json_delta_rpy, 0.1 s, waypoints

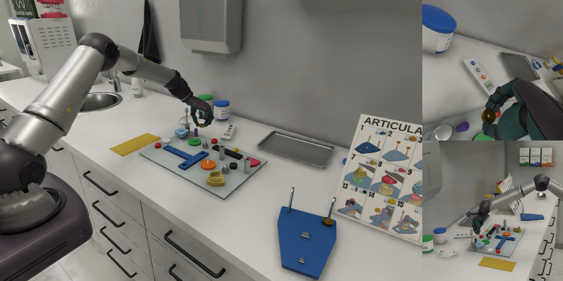R 753 113 86, 2 -1 -100, 73 -69 2, 21, tips 14 28 124, 24 64 125, 6 65 125, -10 41 61, -21 40 55. Base. Camera -7 -563 549, 68 56 -48, 63 -78 -1

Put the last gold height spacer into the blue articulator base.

{"arm": {"position": {"x": -0.2, "y": -0.2, "z": 0.1}, "rotation": {"roll": -0.2, "pitch": 0.2, "yaw": -0.4}, "grip": 0.07, "thumb": {"thumb_x": -0.2, "thumb_y": 4.2, "thumb_z": -1.0}, "index": {"index_x": -0.7, "index_y": -1.7, "index_z": -1.0}, "middle": {"middle_x": -0.1, "middle_y": -3.5, "middle_z": -0.8}, "ring": {"ring_x": -0.1, "ring_y": -0.7, "ring_z": 1.1}, "little": {"little_x": 0.3, "little_y": 0.1, "little_z": 0.1}}, "base": {"forward": -2.1, "left": -71.6, "turn_left": 0.0}}
